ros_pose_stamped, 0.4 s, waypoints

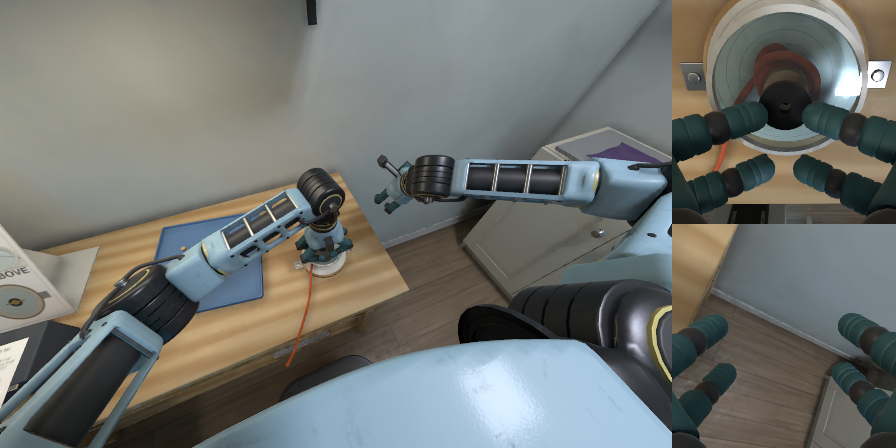R 482 -337 111, 62 -16 -76, 34 -82 45, 66, tips 19 -41 126, 19 41 125, -19 41 125, -19 -41 126. L 394 -106 48, 0 0 -100, -2 -100 0, 18, tips 19 17 109, 19 -16 109, -19 -13 108, -19 14 108. Base. Camera 122 -29 553, 56 -22 -80, -36 -93 0
right_pose: {position: {x: 0.4824, y: -0.3372, z: 0.1113}, orientation: {x: 0.907, y: 0.245, z: 0.299, w: 0.168}}
right_gripper: {position: 0.0659}
right_thumb: {thumb_x: 0.0185, thumb_y: -0.0415, thumb_z: 0.1256}
right_index: {index_x: 0.0186, index_y: 0.0406, index_z: 0.1254}
right_middle: {middle_x: -0.0186, middle_y: 0.0414, middle_z: 0.1253}
right_ring: {ring_x: -0.0186, ring_y: -0.0415, ring_z: 0.1256}
left_pose: {position: {x: 0.3940, y: -0.1057, z: 0.0479}, orientation: {x: -1.000, y: 0.008, z: -0.002, w: 0.001}}
left_gripper: {position: 0.0176}
left_thumb: {thumb_x: 0.0186, thumb_y: 0.0173, thumb_z: 0.1091}
left_index: {index_x: 0.0186, index_y: -0.0164, index_z: 0.1092}
left_middle: {middle_x: -0.0186, middle_y: -0.0132, middle_z: 0.1079}
left_ring: {ring_x: -0.0186, ring_y: 0.0137, ring_z: 0.1077}
base: {forward: 0.0000, left: 0.0000, turn_left: 0.000}

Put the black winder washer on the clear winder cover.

right_pose: {position: {x: 0.4816, y: -0.3367, z: 0.1115}, orientation: {x: 0.907, y: 0.248, z: 0.298, w: 0.167}}
right_gripper: {position: 0.0671}
right_thumb: {thumb_x: 0.0185, thumb_y: -0.0419, thumb_z: 0.1253}
right_index: {index_x: 0.0186, index_y: 0.0416, index_z: 0.1255}
right_middle: {middle_x: -0.0186, middle_y: 0.0419, middle_z: 0.1256}
right_ring: {ring_x: -0.0186, ring_y: -0.0419, ring_z: 0.1255}
left_pose: {position: {x: 0.3940, y: -0.1073, z: 0.0421}, orientation: {x: -1.000, y: 0.009, z: -0.002, w: 0.000}}
left_gripper: {position: 0.0029}
left_thumb: {thumb_x: 0.0186, thumb_y: 0.0154, thumb_z: 0.1078}
left_index: {index_x: 0.0186, index_y: -0.0129, index_z: 0.1072}
left_middle: {middle_x: -0.0186, middle_y: -0.0124, middle_z: 0.1080}
left_ring: {ring_x: -0.0186, ring_y: 0.0132, ring_z: 0.1081}
base: {forward: 0.0000, left: -0.0001, turn_left: 0.000}
